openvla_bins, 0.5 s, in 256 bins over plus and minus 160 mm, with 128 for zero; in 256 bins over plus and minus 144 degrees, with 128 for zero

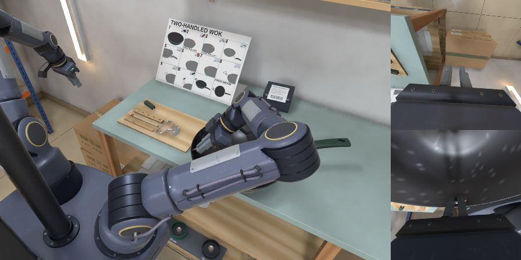R 18 59 915, -62 59 51, 1 66 -75, 8. L -513 -201 1180, 16 53 83, -85 -35 39, 18. Base. Camera 746, 0 -74 -67

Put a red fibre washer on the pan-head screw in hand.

126 129 128 128 128 128 15 128 128 128 128 128 128 41 128 128 128
